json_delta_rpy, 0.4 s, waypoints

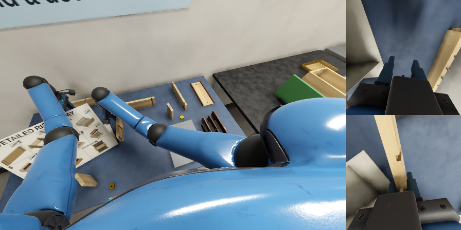R 537 179 104, 0 0 -100, -5 -100 0, 19. L 670 449 129, 0 0 -100, 100 -4 0, 42. Base. Camera 97 -21 721, 51 -17 -84, -31 -95 0

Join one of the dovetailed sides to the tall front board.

{"right": {"position": {"x": -0.4, "y": -0.3, "z": -6.6}, "grip": 0.01}, "left": {"position": {"x": 0.0, "y": -0.1, "z": 0.1}}, "base": {"forward": 0.1, "left": -0.1, "turn_left": 0.0}}
